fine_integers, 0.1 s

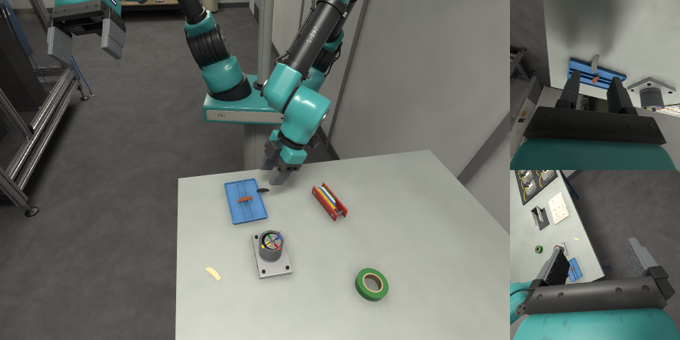R 622 -310 1229, 79 5 -61, -7 -98 -18, 94. L 596 35 920, 14 -36 -92, 89 46 -4, 46. Camera 1094 2 1431, -70 -2 -71, -4 100 2
62154,-31000,122923,-26993,2158,-13254,9400,59590,3482,91960,14548,24014,-3387,4554

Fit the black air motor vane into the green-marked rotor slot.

62156,-30992,122921,-26989,2152,-13252,9400,59501,3202,89807,14637,24296,-3472,4554
